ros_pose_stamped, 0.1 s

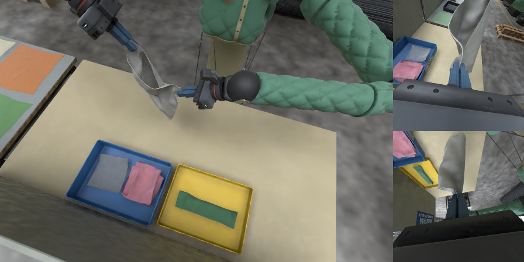R 639 -209 471, -4 61 -79, -100 -6 0, 2. L 662 -57 349, 4 -88 -48, -100 -5 0, 2. Base. Camera 988 84 847, -39 -9 -92, -31 95 4
right_pose: {position: {x: 0.6392, y: -0.2087, z: 0.4710}, orientation: {x: -0.687, y: 0.651, z: 0.236, w: 0.222}}
right_gripper: {position: 0.0025}
left_pose: {position: {x: 0.6622, y: -0.0573, z: 0.3489}, orientation: {x: 0.623, y: -0.594, z: 0.367, w: 0.353}}
left_gripper: {position: 0.0020}
base: {forward: 0.0000, left: 0.0000, turn_left: 0.000}

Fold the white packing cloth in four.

right_pose: {position: {x: 0.6391, y: -0.2088, z: 0.4711}, orientation: {x: -0.686, y: 0.651, z: 0.236, w: 0.222}}
right_gripper: {position: 0.0058}
left_pose: {position: {x: 0.6621, y: -0.0573, z: 0.3490}, orientation: {x: 0.623, y: -0.594, z: 0.367, w: 0.353}}
left_gripper: {position: 0.0015}
